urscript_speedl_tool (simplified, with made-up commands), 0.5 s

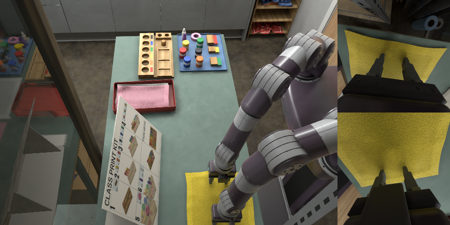R 193 1098 465, 0 100 -1, -100 0 1, 49. L 192 1098 306, 1 100 0, -100 1 0, 49. Base. Camera 1120, 0 81 58, 100 0 0

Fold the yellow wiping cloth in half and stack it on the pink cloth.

right: speedl(in_tool([-0.001, -0.001, 0.012, 0.00, 0.00, 0.00]), a=5)
right: rq_move(121)
left: speedl(in_tool([0.001, 0.000, 0.008, 0.00, 0.00, 0.00]), a=5)
left: rq_move(121)
set_base([0.000, 0.000, 0.000])
